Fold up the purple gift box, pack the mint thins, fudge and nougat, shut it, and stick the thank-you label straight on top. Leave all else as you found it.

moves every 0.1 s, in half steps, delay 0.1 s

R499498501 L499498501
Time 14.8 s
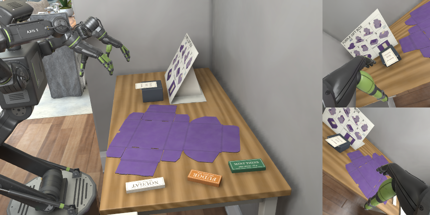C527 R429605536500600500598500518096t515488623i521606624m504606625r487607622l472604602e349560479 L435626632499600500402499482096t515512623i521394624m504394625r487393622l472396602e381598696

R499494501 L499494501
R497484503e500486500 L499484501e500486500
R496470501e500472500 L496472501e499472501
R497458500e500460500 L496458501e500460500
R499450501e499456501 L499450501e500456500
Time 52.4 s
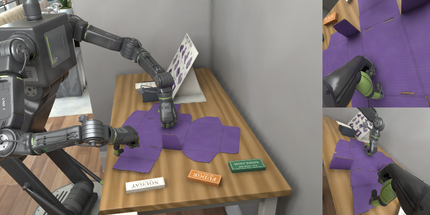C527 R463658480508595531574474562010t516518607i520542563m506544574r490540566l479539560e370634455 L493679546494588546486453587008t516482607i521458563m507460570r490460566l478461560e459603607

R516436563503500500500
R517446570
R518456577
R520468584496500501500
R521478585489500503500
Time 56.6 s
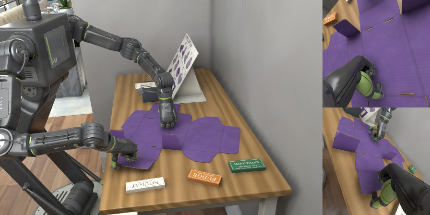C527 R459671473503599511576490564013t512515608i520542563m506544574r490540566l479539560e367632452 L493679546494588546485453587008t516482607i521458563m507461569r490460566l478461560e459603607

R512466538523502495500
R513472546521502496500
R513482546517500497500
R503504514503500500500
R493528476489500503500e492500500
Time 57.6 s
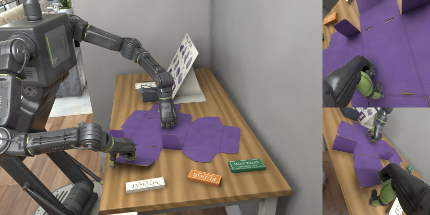C527 R459671469502600509576492564010t516518607i520542563m506544574r490540566l479539560e367631451 L494679546494589546485453587008t516482607i521458563m507460570r490460566l478461560e459603607

R500520500
hold
hold
R504500521503502500500
R508496543507502499500
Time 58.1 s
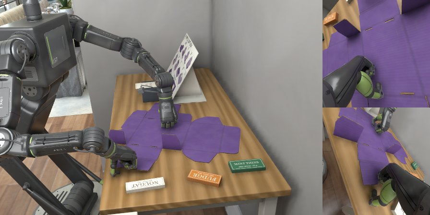C527 R458678468501600500576500565009t516519606i520542563m506544574r490540566l479539560e367632452 L494679546494589546485453587008t516482607i521458563m507460570r490460566l478461560e459603607

R511496545
R508494534504500499500
R505478520511500497500
R503460511520500495500
R503450511524500493500
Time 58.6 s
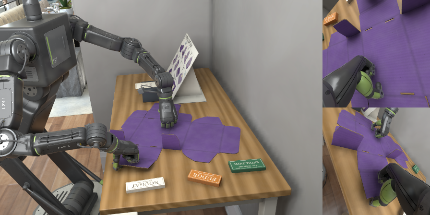C527 R460676476502600506577495564010t515518607i520542563m506544574r490540566l479539560e368634454 L494679546494589546486453587008t516482607i521458563m507460569r490460566l478461560e459603607

R503450511524500493500
R504450510524500493500
R504448513523500495500
R508440526516500496500
R512430541509500497500
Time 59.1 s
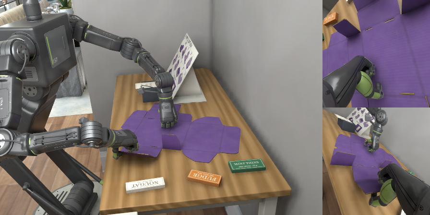C527 R461663480508596527576477561010t516518607i520542563m506544574r490540566l479539560e367633454 L494679546494588546486453587008t516482607i521458563m507461569r490460566l478461560e459603607

R516428554504502499500
R519436563
R520446570503500500500
R523454575e546510522
R523468581496500501500e552512528
